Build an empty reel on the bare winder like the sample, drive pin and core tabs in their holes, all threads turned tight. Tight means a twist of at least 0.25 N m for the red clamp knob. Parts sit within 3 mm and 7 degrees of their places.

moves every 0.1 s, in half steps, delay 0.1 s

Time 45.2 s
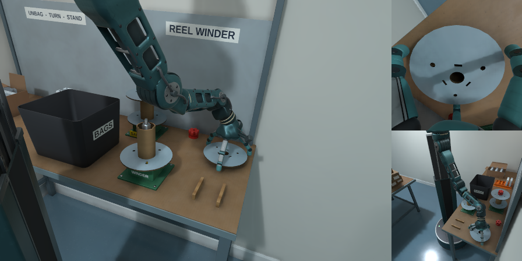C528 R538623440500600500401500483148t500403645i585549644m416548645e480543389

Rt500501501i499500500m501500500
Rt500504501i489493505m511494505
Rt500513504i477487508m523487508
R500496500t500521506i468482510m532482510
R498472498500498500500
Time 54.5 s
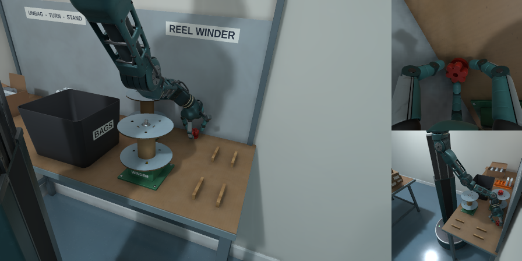C528 R506619480513596524406520473057t500463652i532519653m468518653e466538405

hold
Rt500503500i497499500m503498500
Rt500508500i493496500m508496500
Rt500512500i489494500m511494500
Rt500512500i489494500m511494500
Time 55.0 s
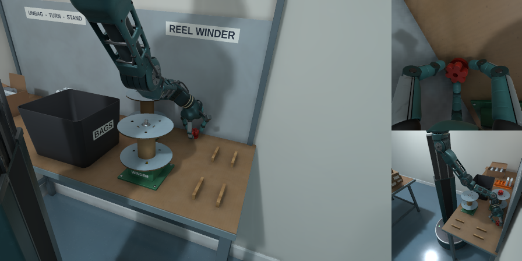C528 R506619480513596524406520473048t500468653i529516653m472516653e465539404

Rt500504500i498499500m502499500
Rt500507496i488493494m512493494
Rt500514492i479488488m520488488
Rt500515492
R500496500t500513494i482489491m516490492
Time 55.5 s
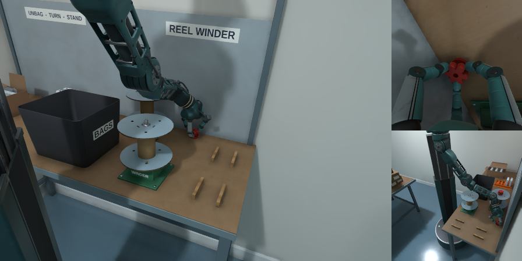C528 R506620480513596524406520473035t500474651i523513652m478513651e465539404

R500476500500502500500
R502452494500504500500t500514494i481488489m517490491
R506434477500506502500t500516493i478487487m520488489
R515424461500506504500t500518491i475485485m522487487
R529420458500502504500t500519491i474484484m524486486
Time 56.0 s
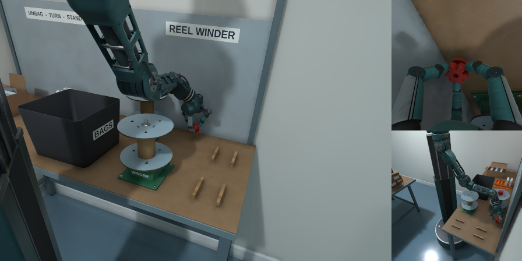C528 R507608477513596524405519477034t500475651i523513652m479512651e464544395

R543420461500498504500i474484484
R552422468498494504500i474484484m523486487
R556424472498492504500
R556424470500492504500
R556424468500490504500i474484484m523486487
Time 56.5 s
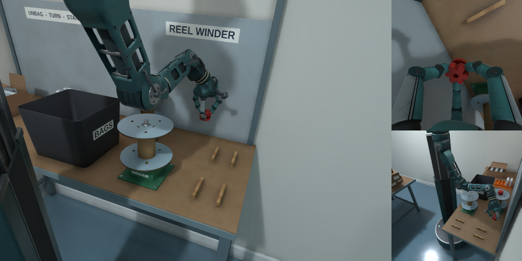C528 R518589468509597524405516473034t500475651i523513652m479512651e468546390

R556424468498490502500i474484484m523486487
R554428468498492502500i474483484m523486487
R546438472500492504500i474483484m523486487
R538450477500494502500i474483484m523486487
R521472488498496500500i475483484m523486487
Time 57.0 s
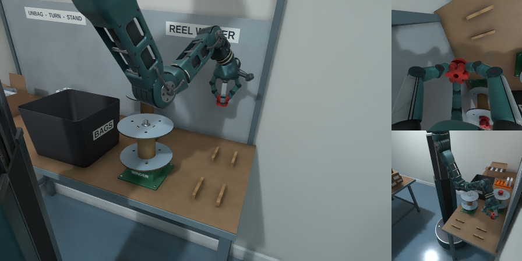C528 R532569460504597525407512465034t500475651i523513652m479512651e478543391

Ri475483484m523486487
R500498500500500500500i475483483m523486487
Ri475483483m523486487
Ri475483483m523486487 B499500500
Ri475483483m523486487 B494500500
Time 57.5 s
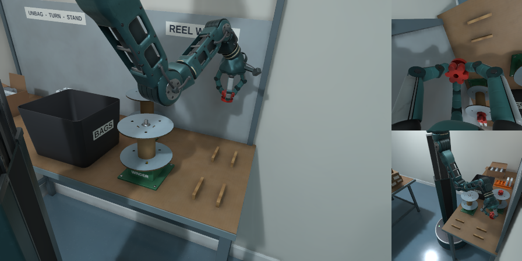C528 R535566458503597524408512464034t500475651i523513652m479512651e480542392

Ri475482483m523486487 B485500499
Ri475482483m523486487 B473500496
Ri475482483m523486487 B462501489
Ri475482483m522486487 B453501487
Ri475482483m522486487 B446502488
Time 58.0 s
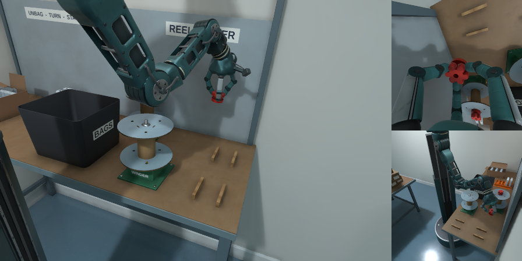C528 R523566456502597524408512462034t500475651i523513652m479512651e469542388

Ri475482483m522486487 B440502489
Ri475482483m522486487 B437503491
Ri475482483m522485487 B435503493
Ri475482483m522485487 B435503496
Ri475481483m522485487 B437503499
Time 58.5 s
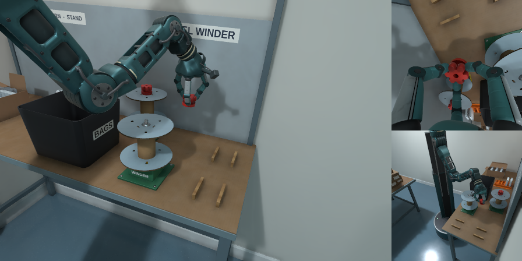C528 R496566438503597524408512464034t500475651i523513652m479512651e441542372

Ri475481483m522485487 B441502500
Ri475481483m522485487 B448502502
Ri475481483m522485488 B456502502
Ri475481483m522485488 B465502502
Ri475481483m522485488 B476502503
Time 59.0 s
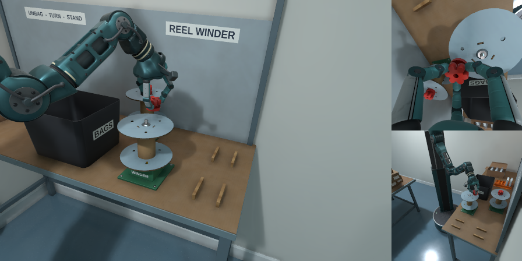C528 R468565424504597524407512464034t500475651i523513652m479512651e414542358

Ri475481483m522485488 B487502504
Ri475481483m522485488
Ri475481483m522485488
Ri475481483m522485488
Ri475481483m522485488
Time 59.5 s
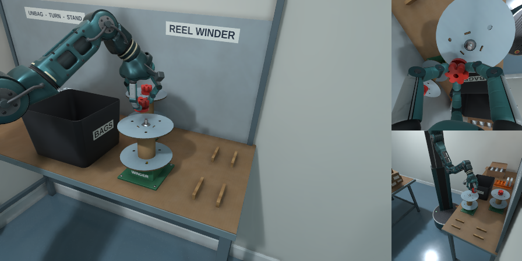C528 R462566422503597524408512463034t500475651i523513652m479512651e407542356

Ri475480483m522485488
Ri475480483m522485488
Ri475480483m522485488
Ri475480483m522485488
Ri475480483m522485488
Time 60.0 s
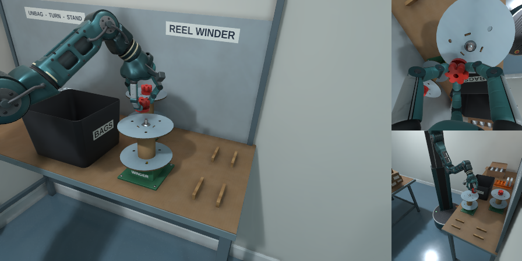C528 R462565422503597524408512464034t500475651i523513652m479512651e407542355

Ri475480482m521485488
R503494492500496498500i475480482m521485488 B500500500
R512482477502488494500i475480482m521485488
R519480462503482492500i475480482m521485488
R518494452503478490500i475480482m521485488
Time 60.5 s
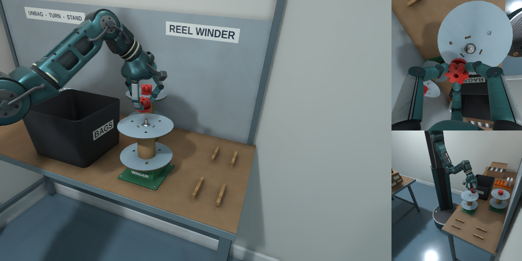C528 R463564420504597525409514460034t500475651i523513652m479512651e408542354

R513504457501482492500i475480482m521485488
R504506476502490496500i475480482m521485488
R499504492i475480482m521485488
Rt500519491i475480482m521485488
Ri475480482m521485488
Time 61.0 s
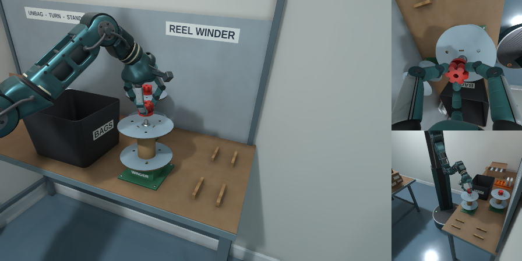C528 R466564411507596527416520449034t500475651i523513652m479512651e407546347

Ri475480482m521485488
Ri475479482m521485488
R500504500496496500500i475479482m521485489
R498510502492490501500i475479482m520485489
R498516504490488501500i475479482m520485489
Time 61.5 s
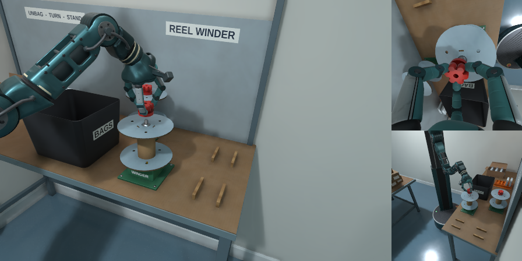C528 R466564411506596526417519448034t500475651i523513652m479512651e407545347

R500522504492490501500i475479482m520485489
R502524502496494500500i475479482m520485489
R500526500i475479482m520485489
R500522498i475479482m520485489
R500514500i475479482m520485489
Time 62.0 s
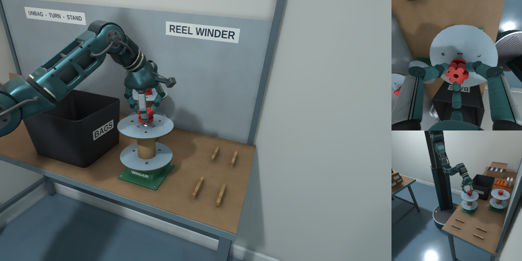C528 R466571412504598521421516441034t500475651i523513652m478512651e407545347

R500506500500506500500i475479482m520485489
R498502502502520500500i475479482m520485489
R498502502500532500500i475479482m520485489
R498502502500536500500t500520491i475479482m520485489
R498502502500536500500i475479482m520485489
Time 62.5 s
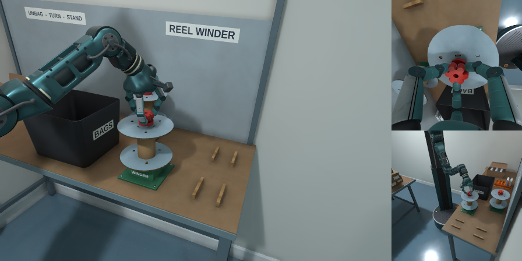C528 R466572412507598520414516452034t500475651i523513652m479512651e406546348

R498502502500538500500i475479482m520485489
R498502502500538500500i475479482m520485489
R498502502500536500500i475479481m520485489
R500502502500536500500i475479481m520485489
R500502502500536500500i475479481m519485489
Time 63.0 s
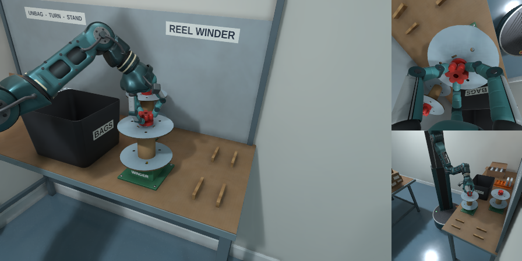C528 R466572412513598517403516484034t500475651i523513652m479512651e404545352

R500502502500536498500i475479481m519485489
R500502502500536500500i475479482m519485490
R500502502500530500500i475478482m519485490
R500502502500516500500i475478482m519485490
Ri475478482m519485490
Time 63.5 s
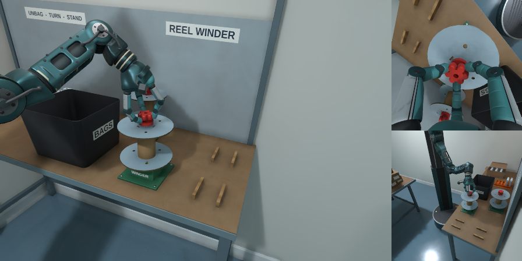C528 R466572412518598512403516517034t500475651i523513652m478512651e404542357

Ri475478482m519485490
Ri475478482m519485490
Rt500511495i485488491m511492495
Rt500501500i499499500m501499500
Rt500499500i501500500m499500500
Rt500499500i501501500m499501500
R500502500t500498500i502501500m498501500
Rt500498500i502501500m498501500
Rt500491500i508504500m491505500
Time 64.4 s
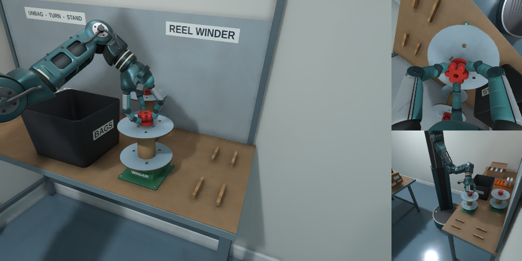C528 R466572412518598512403516518039t500473651i525514652m477514651e404542357

Rt500488501i509505500m490506501
Rm491505501
hold
Ri502501500
hold
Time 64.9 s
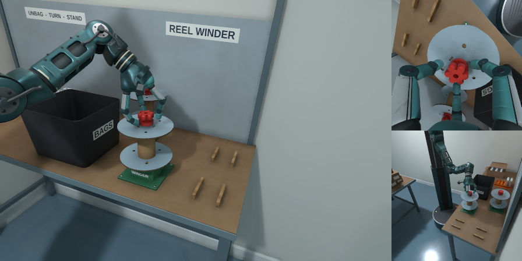C528 R466572412518598512403516518062t500460652i534520652m466520652e404542357

R502498500498500504500
R502496500493500513500
R502496500487498519500
R502496500486498521500
R504494500487498519500
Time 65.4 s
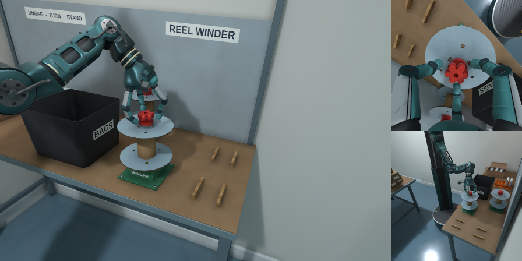C528 R466572412506600504401505516062t500460652i534520652m466520652e409538362

R502496500491500513500
R500498500496500506500
hold
hold
hold
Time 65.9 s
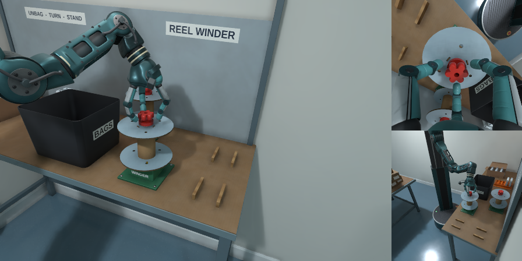C528 R466571412500600500401500516062t500460652i534520652m466520652e412535364

hold
R482500503
R466500505
R474498500
R487498493
R487500485t500503500
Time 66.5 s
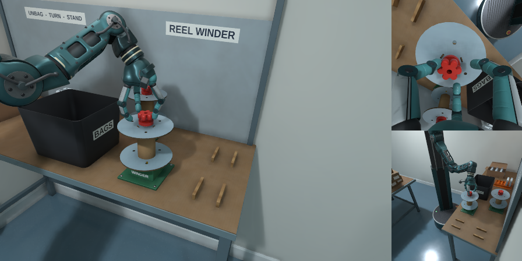C528 R462571412501600500401500516065t500456653i534520652m466520652e409537363

R480500479t500505500
R468500478
R459502483t500507499
R460502499t500508499
R467500517
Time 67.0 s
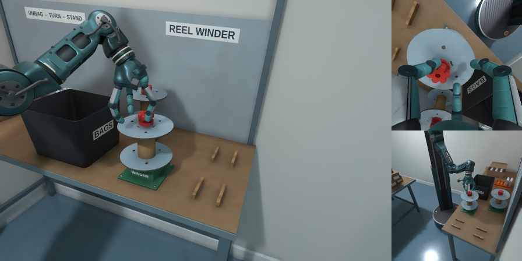C528 R456571407500600500401500516065t500456653i534520652m466520652e405540360

R481500536t500507499
R491502547
R508500550
R521500545t500496500
R534502530t500493501
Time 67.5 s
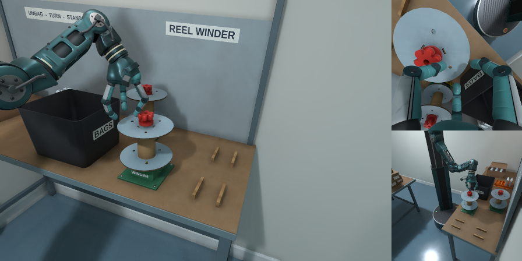C528 R451571415500600500401500516057t500468651i534520652m466520652e404538365

R541502513t500491501
R541502491t500489502
R538502471t500487502
R526502452t500486503
R509502437t500489502
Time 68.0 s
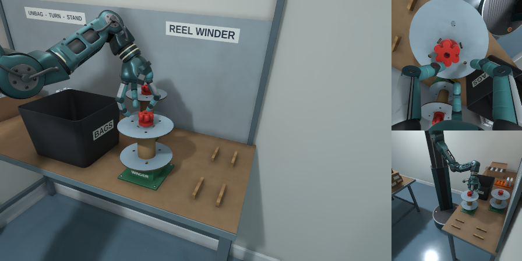C528 R460571419501600501401500514060t500464651i534520652m466520652e409534367

R486500445t500496501
R467500462t500501500
R459502485t500504500
R462502503t500506499
R471502520t500506499
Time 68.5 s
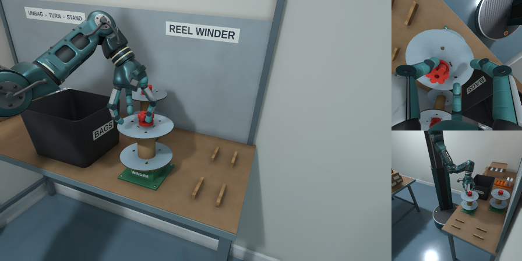C528 R456571407500600501401500516067t500453653i534520652m466520652e405541360

R480500534t500508499
R492500549t500509499
R507500560t500506500
R522502554
R539502537t500495501
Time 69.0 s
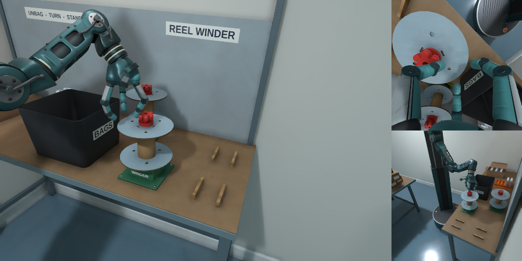C528 R451571414500600500401500517058t500466651i534520652m466520652e404538364

R547502510t500493501
R545500489t500492501
R536500467t500490502
R526500450t500488502
R505502439t500492501
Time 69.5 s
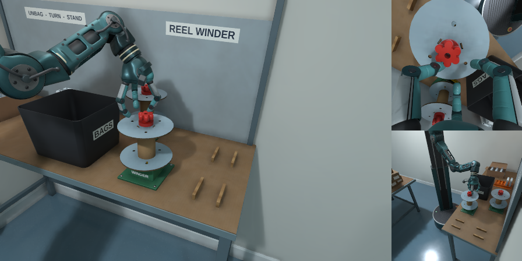C528 R460571419500600501401500514061t500462652i534520652m466520652e409534367

R484502447
R467500464t500502500
R461500483t500504500
R464502503t500506500
R471502518t500508499
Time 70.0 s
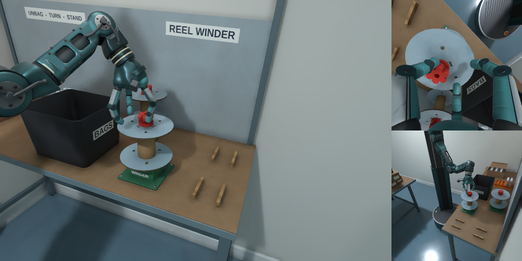C528 R455572407500600500401500516068t500453653i534520652m466520652e404541359

R480500534t500509499
R490500549t500509499
R506500558t500505499
R524502552t500499500
R539502533t500495501
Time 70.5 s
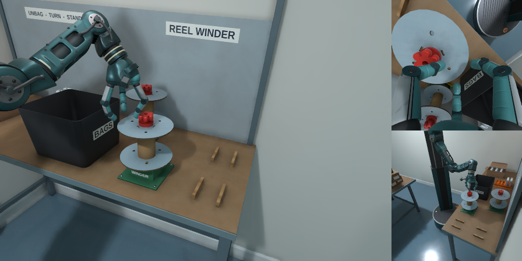C528 R451572416500600500401500516058t500467651i534520652m466520652e405537366

R545500513t500493502
R543500489t500491502
R538500473t500490502
R528500470t500488502
R514502473t500490501
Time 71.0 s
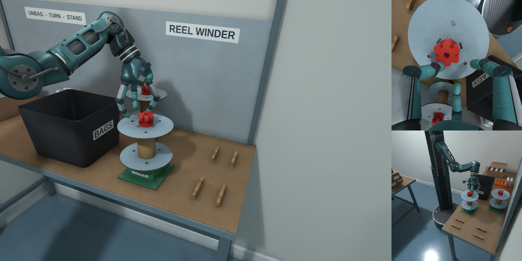C528 R459572419500600501401500514060t500465652i534520652m466520652e409534367

hold
R500500494
R498500498t500501500
R499500486t500502500
R497500466t500504500
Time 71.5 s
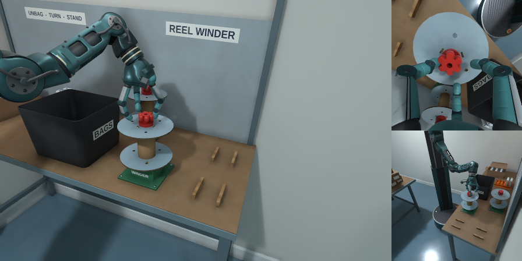C528 R461572415500600500401500515067t500454653i534520652m466520652e409536365

R483500455500494500500t500505500
R466500454500486500500t500507499
R462500469498482500500t500508499
R463500491498482500500t500509499
R469502512500482502500t500508499
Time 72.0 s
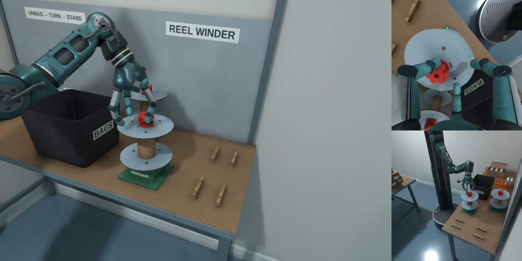C528 R456572406501600500400501507065t500456653i534520652m466520652e405542358

R476502528500480502500
R491500539500480500500
R505500544502480500500
R519500537502480500500t500495501
R532502526500480500500t500492501
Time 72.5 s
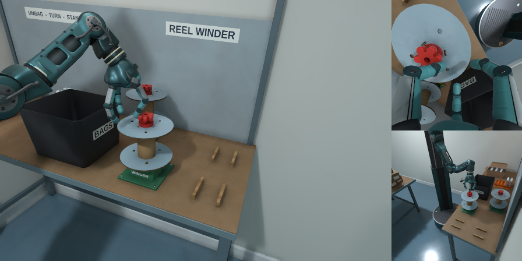C528 R451572412500600500400500490057t500468651i534520652m466520652e403542359

R543502507500482500500t500491502
R547502486500482500500t500489502
R543502463500482500500t500488502
R540502443500484500500t500488502
R537498463500486500500
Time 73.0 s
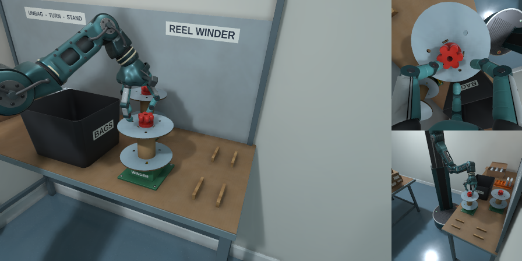C528 R459572414500600500404500471064t500458653i534520652m466520652e407540359

R536492499500486500500
R521492518500490500500t500503500
Rt500505499
Rt500505499
R500500500
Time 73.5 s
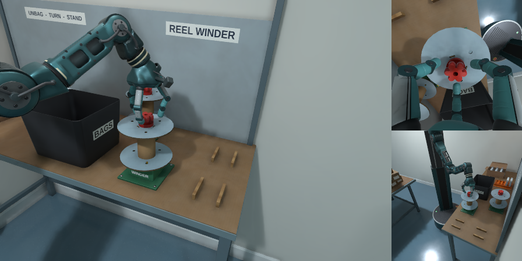C528 R466572412500600500408500462065t500456653i534520652m466520652e411539358

hold
hold
R500500498
R500500500
hold
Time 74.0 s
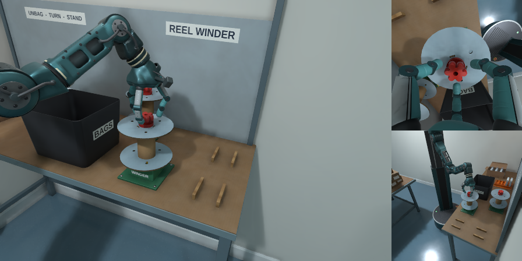C528 R466571411500600500408500462063t500459652i534520652m466520652e411539358

hold
hold
R500500498500504500500t500505500i496498500m504498500
R500502500500508500500t500510500i491495500m509495500
R500504502500510500500t500512500i490494500m510494500
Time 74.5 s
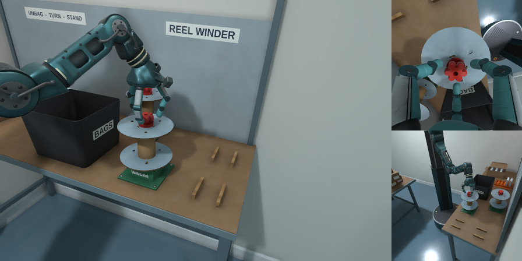C528 R466571411500600500407500463062t500460652i534520652m466519652e411539358

R500502502500510500500t500512500i490494500m510494500
R500502500t500512500i490494500m510494500
R500502500i493496500m504498500
R498504498t500509496i489494495m513493494
R498506498498508500500t500519490i477487485m526485484
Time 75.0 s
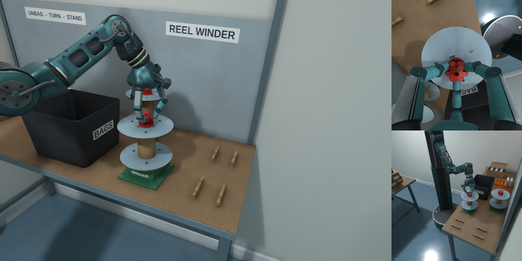C528 R466572412500600500405500469036t500474653i522513653m476514654e411539358

R498506498498542500500t500527484i468482477m534480475
R498504498500576502500t500526485m533481477
R498502498500594500500t500525486i470483479
R498502498498598500500
R500500498500596500500i470483480
